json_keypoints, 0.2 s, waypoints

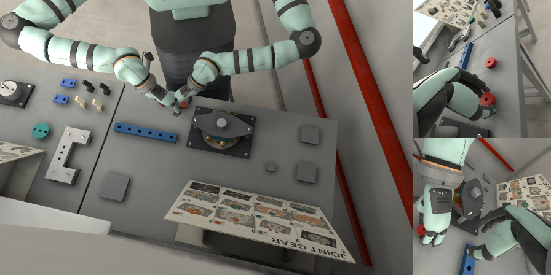R 423 -115 121, 0 0 -100, 64 76 0, 36, tips 13 15 104, 20 64 106, 5 63 105. L 359 -73 16, 0 0 -100, -34 94 0, 23, tips 13 -21 104, 20 -56 105, 5 -56 105. Base. Camera 851 -31 924, -36 2 -93, 14 99 -3
{"right": {"points": [423.0, -114.4, 240.6, 404.9, -136.0, 120.7, 440.8, -93.5, 120.5], "thumb": [12.8, 15.2, 104.3], "index": [19.7, 63.5, 105.7], "middle": [5.1, 63.5, 105.5]}, "left": {"points": [358.5, -72.5, 136.4, 351.6, -52.5, 16.4, 366.3, -92.7, 16.5], "thumb": [12.7, -20.9, 104.5], "index": [20.0, -56.4, 105.3], "middle": [5.3, -56.2, 105.1]}, "base": [0.0, 0.0, 0.000]}

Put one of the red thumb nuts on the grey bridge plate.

{"right": {"points": [422.9, -114.8, 240.7, 405.1, -136.1, 120.7, 440.5, -94.1, 120.6], "thumb": [12.8, 14.9, 104.7], "index": [19.7, 63.3, 105.7], "middle": [5.1, 63.2, 105.0]}, "left": {"points": [359.7, -72.7, 138.4, 354.5, -60.3, 18.5, 363.4, -84.9, 18.4], "thumb": [13.6, -30.3, 102.1], "index": [19.1, -52.1, 104.4], "middle": [5.3, -54.0, 104.3]}, "base": [-0.6, -0.1, 0.000]}
